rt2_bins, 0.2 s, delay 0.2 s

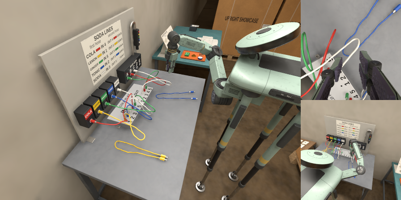R 650 -52 266, 7 0 -100, -95 31 -7, 33. Base. Camera 170 938 915, 41 -62 -66, -84 -55 -1

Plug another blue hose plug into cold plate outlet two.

0 107 120 114 125 134 185 186 128 128 128
